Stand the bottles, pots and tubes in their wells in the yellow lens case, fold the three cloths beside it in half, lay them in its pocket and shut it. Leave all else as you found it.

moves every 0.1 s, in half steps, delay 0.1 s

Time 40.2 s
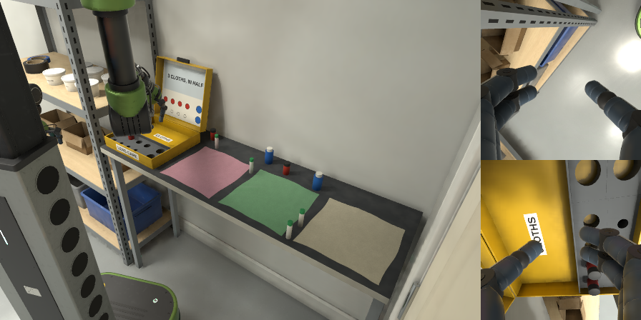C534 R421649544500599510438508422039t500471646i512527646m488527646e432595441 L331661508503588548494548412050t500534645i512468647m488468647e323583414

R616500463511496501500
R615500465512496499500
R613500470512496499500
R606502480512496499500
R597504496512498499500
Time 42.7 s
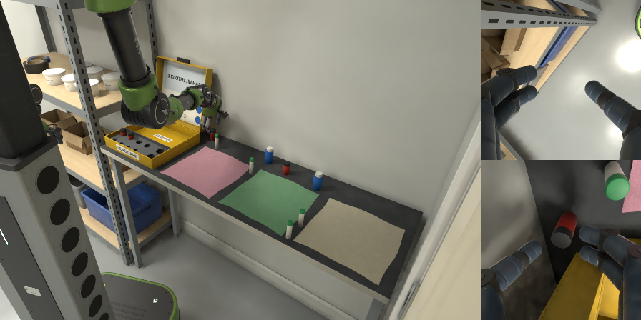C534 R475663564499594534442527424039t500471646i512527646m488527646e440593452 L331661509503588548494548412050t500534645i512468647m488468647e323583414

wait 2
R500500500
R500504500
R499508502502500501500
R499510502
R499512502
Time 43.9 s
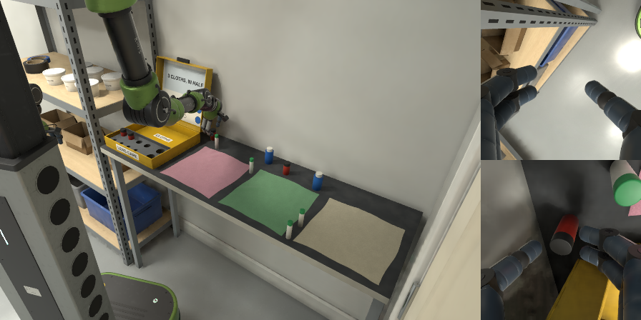C534 R475666566498593536441528424039t500471646i512527646m488527646e440593454 L331661509503588548494548412050t500534645i512468647m488468647e323583414

R499512502
R499510502
hold
hold
hold
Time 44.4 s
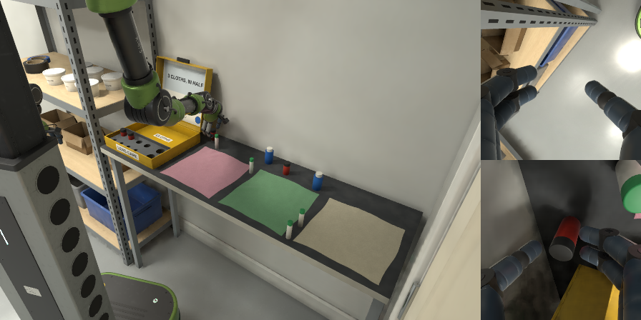C534 R475669567498593537441529425039t500471646i512527646m488527646e441593455 L331661509503588548494548412050t500534645i512468647m488468647e323583414

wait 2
Rt500503500i500497500m500497500
Rt500505500i500495500m500495500
Rt500505500
Rt500505500i500495500m500495500
Rt500505500i500495500m500495500
Rt500505500i500495500m500495500
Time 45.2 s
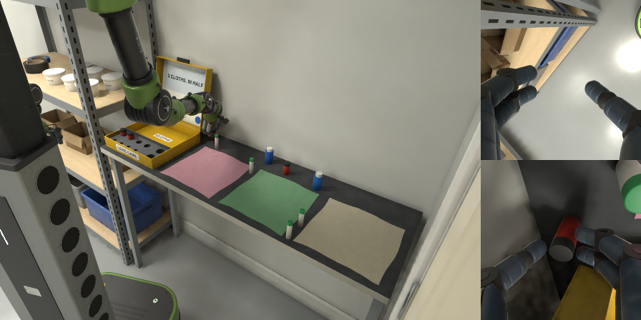C534 R475669567498593537441529425028t500477645i512522646m488522646e441593455 L331661509503588548494548412050t500534645i512468647m488468647e323583414

Rt500505500i500495500m500495500
Rt500502500i500495500m500495500
Ri500499500m500499500
Rt500505498i500497499m500498499
Rt500509497i500495498m500495498
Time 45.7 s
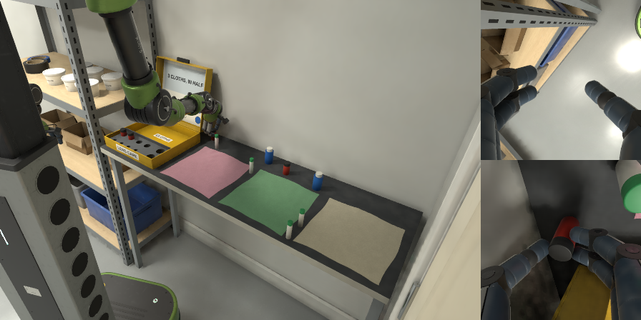C534 R475669567498593537441529425020t500480646i512518647m488518647e441593455 L331661509503588548494548412050t500534645i512468647m488468647e323583414

Rt500509496i500494497m500494497
Rt500509497i500493498m500493498
Rm500493498
Rt500507498i500492498
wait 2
R501496498
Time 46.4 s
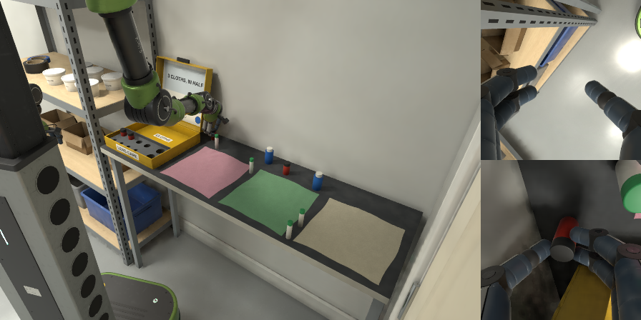C534 R475669567498593537441529425018t500483645i512518647m488518647e441593455 L331661508503588548494548412050t500534645i512468647m488468647e323583414

R500494496
R501488494
R500484491
R501476489
R500468485
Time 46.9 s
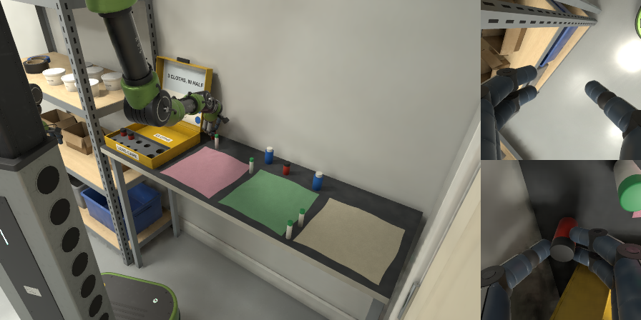C534 R475668566497593537441529425018t500483645i512517647m488517647e441593454 L331661509503588548494548412050t500534645i512468647m488468647e323583414

R500460480
R499454478
R499450473
R498446471
R492446464
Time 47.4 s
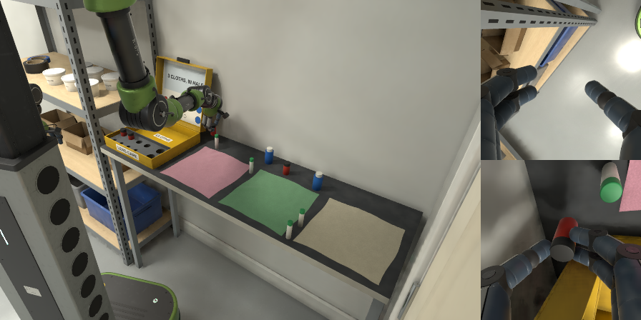C534 R476660563498593537441529425017t500483645i512517647m488517647e439594449 L331661509503588548494548412050t500534645i512468647m488468647e323583414

R484446458499500502500
R472454450498500504500
R460460444498498505500
R441470442498498505500
R425478442497498507500
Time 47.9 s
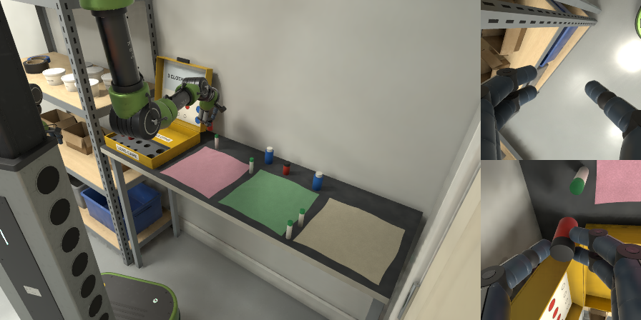C534 R472650554496593537441528424017t500483645i512517647m488517647e436595439 L331661509503588548494548412050t500534645i512468647m488468647e323583414

R410486446497500507500
R400490454
R387494468498502505500
R381496481498504504500
R374498493
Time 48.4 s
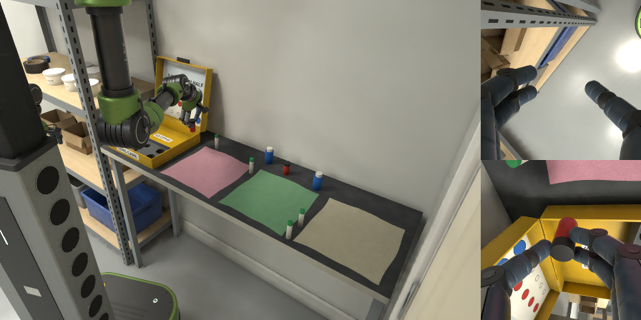C534 R454647544493593535440524424017t500483645i512517647m488517647e433595426 L331661508503588548494548412050t500534645i512468647m488468647e323583414

R370498500499504502500
R366498505499506502500
R364500508
R366500509500506500500
R371502509
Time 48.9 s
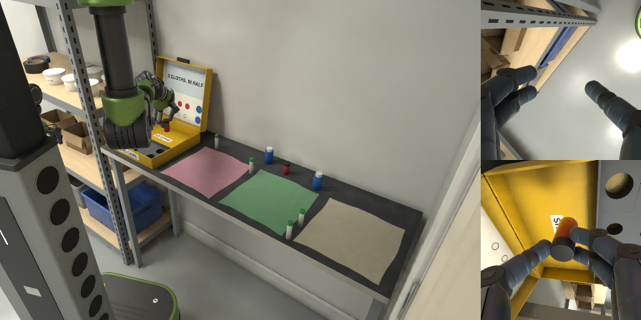C534 R428647544493594534437523426017t500483645i512517647m488517647e436595426 L331661508503588548494548412050t500534645i512468647m488468647e323583414

R382504508499504502500
R396508506499504502500
R419516505
R439522503
R462530500500502500500
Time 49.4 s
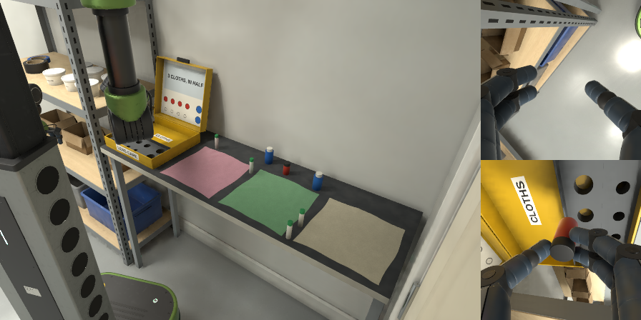C534 R405648545494594535434523428017t500483645i512517647m488517647e434595436 L331661508503588548494548412050t500534645i512468647m488468647e323583414

R478532499
R490536498
R496534498499500502500
R499530497
R501524498
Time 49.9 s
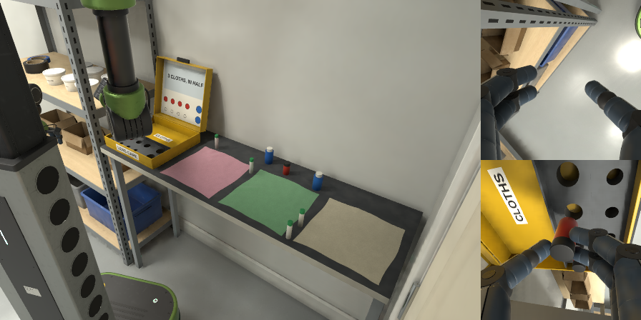C534 R399655545495594535434523429017t500483645i512517647m488517647e432595439 L331661508503588548494548412050t500534645i512468647m488468647e323583414

R501518498
R500512500
hold
hold
hold
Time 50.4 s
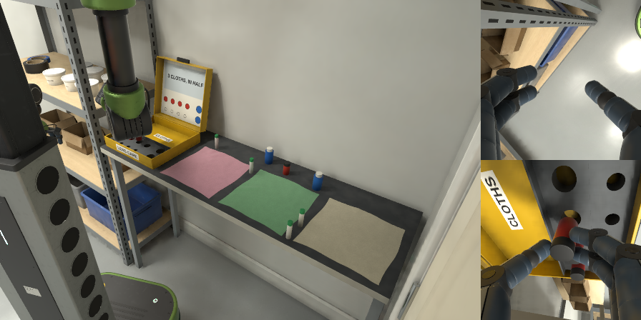C534 R399659545494594534434522428017t500483645i512517647m488517647e432595439 L331661508503588548494548412050t500534645i512468647m488468647e323583414

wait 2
R501500498498500499500
R500500500496500498500t500506498i500492496m500492497
R500502500495500498500
R498504499494500499500
R499508497
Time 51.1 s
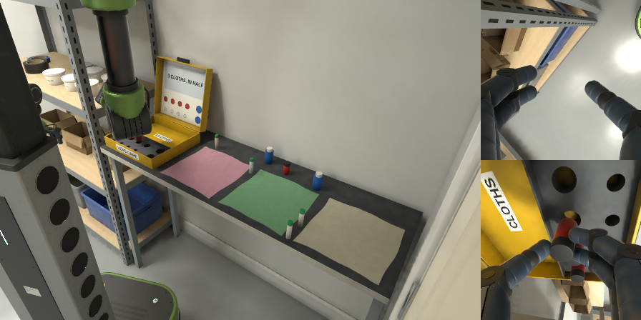C534 R399659546495594532434521428017t500482645i512516646m488517646e431595440 L331661508503588548494548412050t500534645i512468647m488468647e323583414

R499512497
R501514498t500507498i500494498
R501514498
R501514498
R501514498
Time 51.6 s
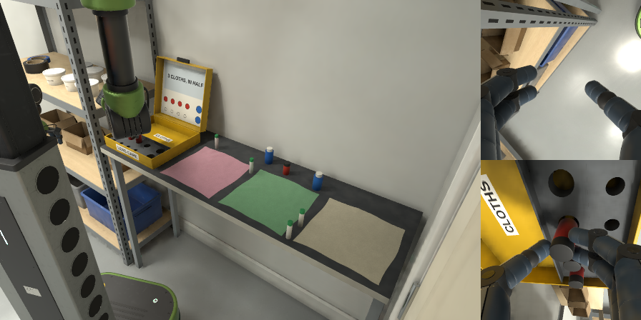C534 R399662545495595531434520428017t500482645i512516646m488517646e431595441 L331661508503588548494548412050t500534645i512468647m488468647e323583414

R501514498
R500514500
R500514500
R500514500
R501514498
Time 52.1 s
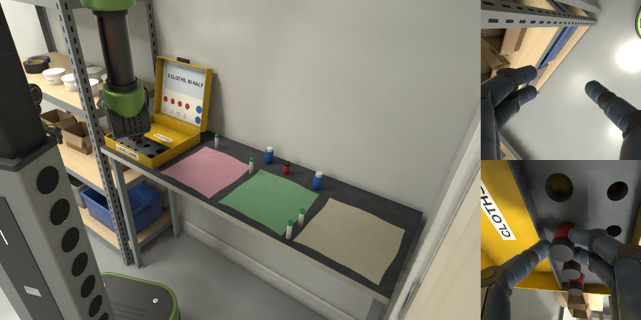C534 R399665545495595531434520428017t500482645i512516646m488517646e430595442 L331661508503588548494548412050t500534645i512468647m488468647e323583414

R501514498
R501512498
hold
hold
R501504498
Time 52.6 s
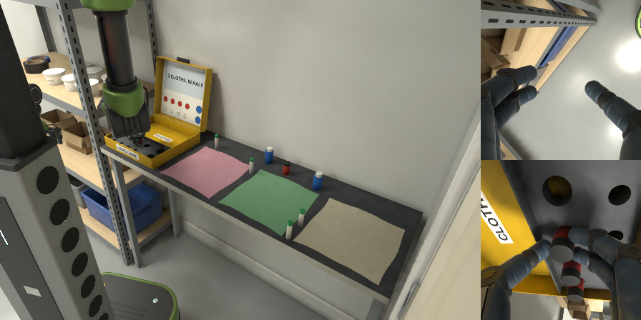C534 R399667546495595531434520428017t500482645i512516645m488517646e430595442 L331661508503588548494548412050t500534645i512468647m488468647e323582414

R501500498
hold
hold
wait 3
Rt500505498i500496499m500495498
Rt500501500i500499500m500499500
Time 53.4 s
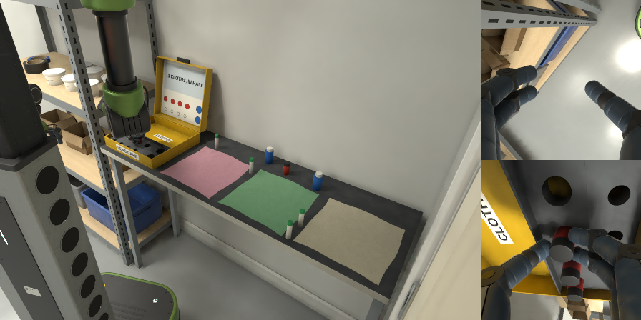C534 R399667545495595531434520428017t500482645i512516645m488517646e430595442 L331661508503588548494548412050t500534645i512468647m488468647e323583414

Rt500499500i500501500m500501500
Rt500498500i500502500m500502500
Rt500497500i500504500m500503500
R500498500t500495500i500505500m500505500
Rt500490500i500510501m500510500
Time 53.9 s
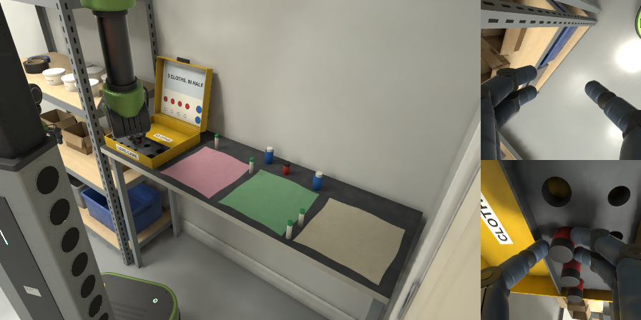C534 R399667545495595531434520428023t500479645i512519646m488520646e430595442 L331661508503588548494548412050t500534645i512468647m488468647e323583414

Ri500509501
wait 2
Ri500502500
R501498498
R501496498
R501494498
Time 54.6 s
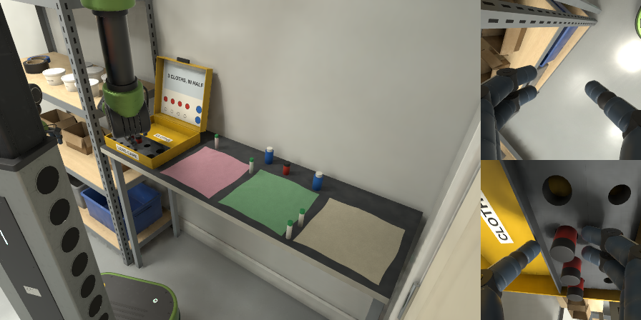C534 R399667546495595531434520428042t500470645i512529647m488529646e430595442 L331661508503588548494548412050t500534645i512468647m488468647e323583414

R501490498
R501482498
R501472498
R501462498
R501452498
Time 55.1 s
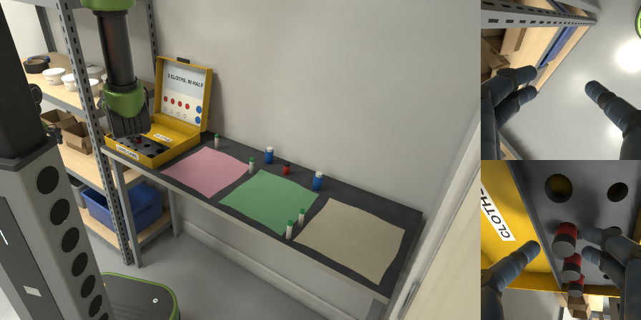C534 R399664545495595531434520428042t500470645i512529647m488529646e430595442 L331661508503588548494548412050t500534645i512468647m488468647e323583414

R503446499
R508442497
R519446493500504500500
R534454489498506499500
R554464483496510498500
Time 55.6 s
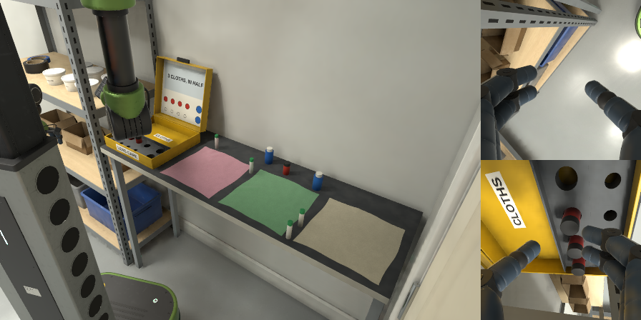C534 R401653545495595531433520428042t500470645i512529647m488529646e432595439 L331661508503588548494548412050t500534645i512468647m488468647e323583414

R572474478496512498500
R592486472494516499500
R607494468494518499500
R620500464494520499500
R624502464494520499500
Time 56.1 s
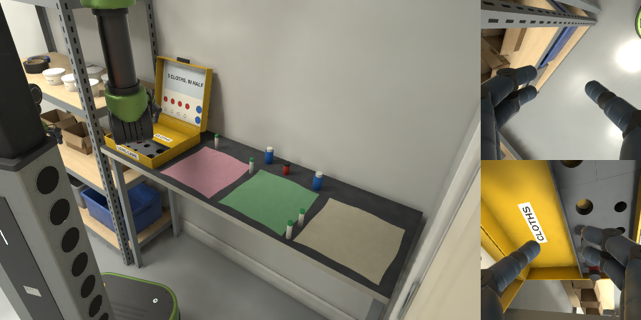C534 R415649541498596528428518433043t500470645i512529647m488529646e435595433 L331661508503588548494548412050t500534645i512468647m488468647e323583414

R625504462492522499500
R626504461492522499500
R627504461492522499500
R627504461492522499500
R627504463491522500500
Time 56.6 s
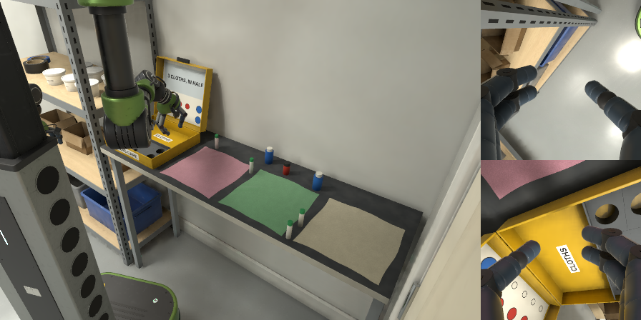C534 R441650534501597523419514444043t500470645i512529647m488529646e435595425 L331661508503588548494548412050t500534645i512468647m488468647e323583414

R627504463493522501500
R627504463493522501500
R627504461494522499500
R627504461492522499500
R627504461492522499500
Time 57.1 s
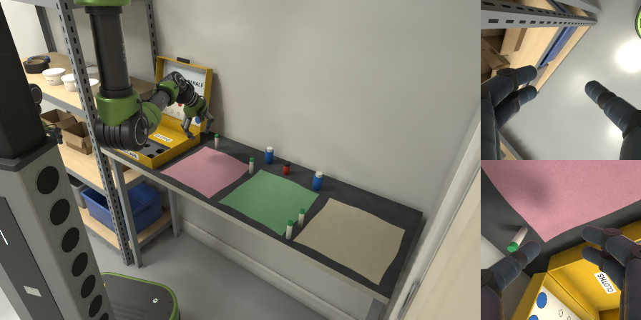C534 R467651526503598517411510456043t500470645i512529647m488529646e432595425 L331661508503588548494548412050t500534645i512468647m488468647e323583414

R627504463491522500500
R627504463493522501500
R627504463493522501500
R627504461493522501500
R627504461493522501500
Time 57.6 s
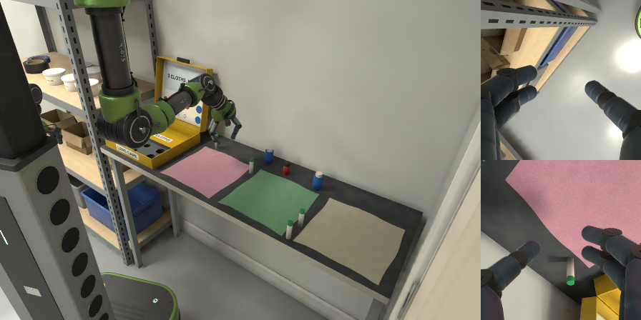C534 R493652519504599512405507470043t500470645i512529647m488529646e432595432 L331661508503588548494548412050t500534645i512468647m488468647e323583414

R627504461492522503500
R627504461492522503500
R627502463492522503500
R627502461492522503500
R625502462492520503500
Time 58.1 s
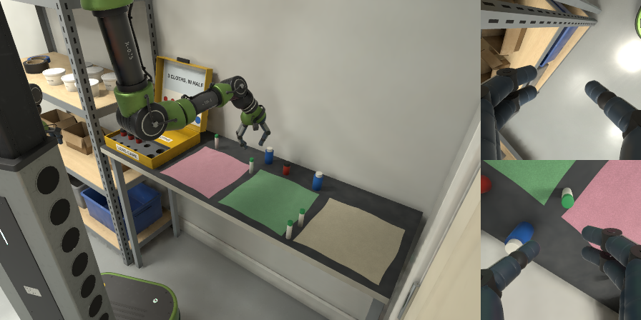C534 R519653511502600506401503484043t500470645i512529647m488529646e441595442 L331661508503588548494548412050t500534645i512468647m488468647e323583414

R618506464495520502500
R607508468495518502500
R589514473495516502500
R572518478496512500500
R550524483497508501500
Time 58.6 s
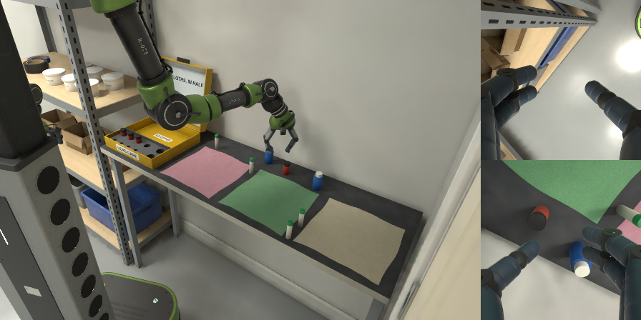C534 R542655505500600501400500498043t500470645i512529647m488529646e456591451 L331661508503588548494548412050t500534645i512468647m488468647e323583414

R531528490
R516532494
R504536495
R499536497
R498532499
